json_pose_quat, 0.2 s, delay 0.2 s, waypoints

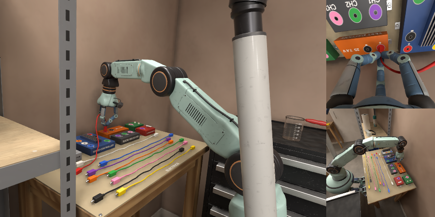R 650 -108 74, 12 -1 -99, 60 80 6, 2, tips 0 -9 146, 8 4 145, -7 4 145. Base. Camera -112 595 356, 53 -83 -19, -83 -55 8
{"arm": {"position": [0.650, -0.108, 0.074], "rotation": [0.056, 0.317, 0.947, 0.013], "gripper": 0.002, "thumb": [0.000, -0.009, 0.146], "index": [0.008, 0.004, 0.145], "middle": [-0.007, 0.004, 0.145]}, "base": [0.000, 0.000, 0.000]}

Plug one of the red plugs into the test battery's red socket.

{"arm": {"position": [0.652, -0.109, 0.056], "rotation": [0.054, 0.317, 0.947, 0.014], "gripper": 0.000, "thumb": [0.000, -0.005, 0.143], "index": [0.004, 0.002, 0.143], "middle": [-0.002, 0.001, 0.142]}, "base": [-0.001, 0.000, 0.000]}
